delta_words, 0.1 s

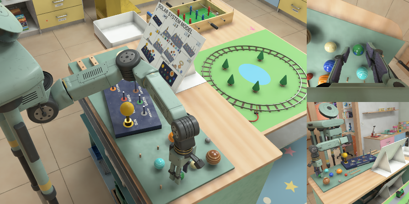R 95 979 655, 0 100 0, -69 0 -72, 46. Base. Camera 1029, 0 69 73, 100 0 0

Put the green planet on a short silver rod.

R down 8 tipaway 0 B500500500
